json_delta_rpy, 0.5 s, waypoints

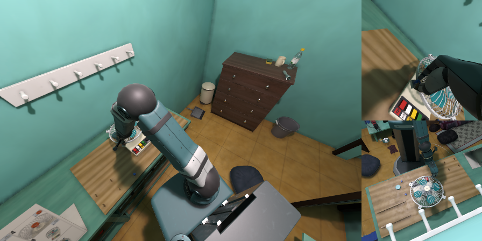R 556 243 951, 0 0 -100, 91 42 0, 5, tips 15 34 124, 15 62 125, 7 44 64. Base. Camera 5 132 1666, 54 -35 -77, -54 -84 0

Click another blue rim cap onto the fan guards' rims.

{"arm": {"position": {"x": -33.0, "y": 1.9, "z": 21.8}, "rotation": {"roll": 0.1, "pitch": 0.0, "yaw": 1.6}, "grip": 0.13, "thumb": {"thumb_x": 0.0, "thumb_y": -5.2, "thumb_z": -0.3}, "index": {"index_x": 0.1, "index_y": 3.9, "index_z": -0.2}, "middle": {"middle_x": -1.0, "middle_y": -1.0, "middle_z": 7.6}}, "base": {"forward": -0.1, "left": 0.0, "turn_left": 0.0}}
